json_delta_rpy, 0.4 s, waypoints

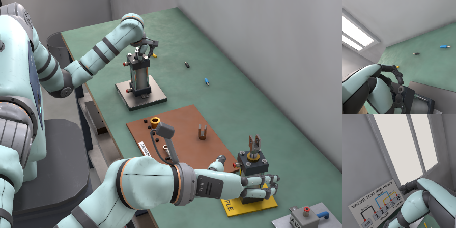R 410 -417 491, 72 57 -39, 63 -77 4, 81, tips 13 -10 103, 18 89 104, 3 90 105. L 410 498 162, 0 0 -100, -42 -91 0, 5, tips 7 -26 90, 24 -51 91, 6 -37 59. Base. Camera 161 -938 1066, 18 76 -62, 97 -25 -3

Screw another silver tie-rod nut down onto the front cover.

{"right": {"position": {"x": 0.9, "y": -1.6, "z": -0.8}}, "left": {"position": {"x": 0.8, "y": -1.3, "z": 0.2}, "thumb": {"thumb_x": 10.1, "thumb_y": -1.5, "thumb_z": -0.9}, "index": {"index_x": -8.5, "index_y": 1.3, "index_z": -0.8}, "middle": {"middle_x": 0.0, "middle_y": 0.0, "middle_z": 0.1}}, "base": {"forward": 0.0, "left": -0.1, "turn_left": 0.0}}
